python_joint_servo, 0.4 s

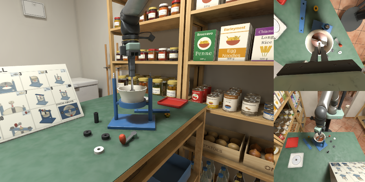R joints 29 37 9 76 -6 68 -77, 594 -240 225, 0 0 -100, -84 54 0, 9. Torso joints 578. Base. Camera 166 212 292, 65 -73 -22, -75 -66 -2
arm.servo_j([0.509, 0.644, 0.160, 1.325, -0.106, 1.185, -1.343])
arm.gripper.move(0.009)
torso.move(0.578)
base.move(0.000, 0.000, 0.000)

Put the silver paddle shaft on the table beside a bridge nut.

arm.servo_j([0.509, 0.598, 0.165, 1.246, -0.098, 1.310, -1.350])
arm.gripper.move(0.000)
